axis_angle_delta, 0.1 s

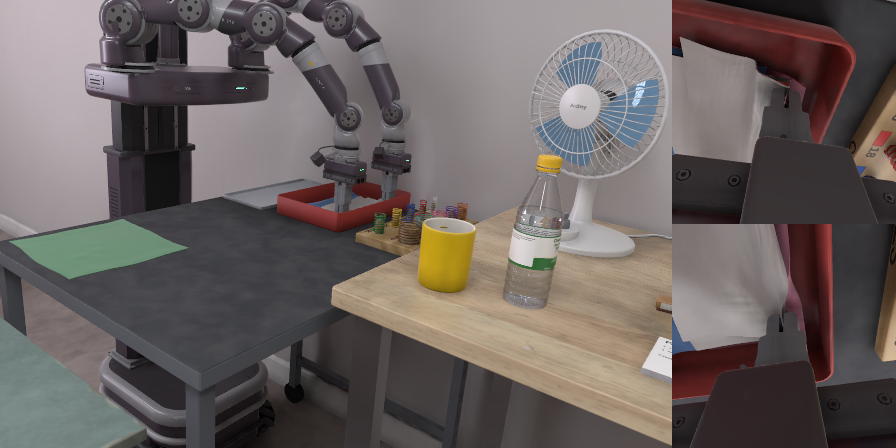R 486 101 41, 0 0 -100, 100 1 0, 2. L 486 303 41, 0 0 -100, 100 0 0, 2. Base. Camera 1293 -967 421, -58 76 -30, 78 62 7

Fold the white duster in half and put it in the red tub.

right position: 0.0 0.0 0.0; rotation: -0.91 0.39 0.11 0.1; gripper: 2.0
left position: 0.0 0.0 0.0; rotation: -0.61 0.79 -0.01 0.1; gripper: 2.0
base: 0.0 0.0 0.0
